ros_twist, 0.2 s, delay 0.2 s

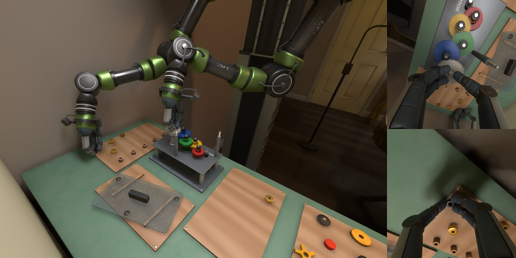R 643 -330 17, 0 -1 -100, -76 -65 0, 9, tips 0 -18 146, 12 7 147, -12 8 147. L 469 -88 141, -2 -1 -100, 94 34 -2, 5, tips 0 11 145, 12 -10 146, -12 -11 146. Base. Camera 853 271 459, -69 -49 -53, -61 79 6

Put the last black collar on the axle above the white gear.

right_twist: {linear: {x: 0.000, y: 0.000, z: 0.000}, angular: {x: 0.00, y: 0.00, z: 0.00}}
right_gripper: {position: 0.000}
right_thumb: {thumb_x: 0.000, thumb_y: 0.019, thumb_z: -0.005}
right_index: {index_x: 0.000, index_y: -0.015, index_z: -0.005}
right_middle: {middle_x: 0.000, middle_y: -0.018, middle_z: -0.005}
left_twist: {linear: {x: -0.004, y: 0.001, z: -0.021}, angular: {x: 0.00, y: 0.00, z: 0.00}}
left_gripper: {position: 0.000}
left_thumb: {thumb_x: 0.000, thumb_y: 0.000, thumb_z: 0.000}
left_index: {index_x: 0.000, index_y: 0.000, index_z: 0.000}
left_middle: {middle_x: 0.000, middle_y: 0.000, middle_z: 0.000}
cmd_vel: {linear: {x: 0.000, y: 0.000}, angular: {z: 0.00}}
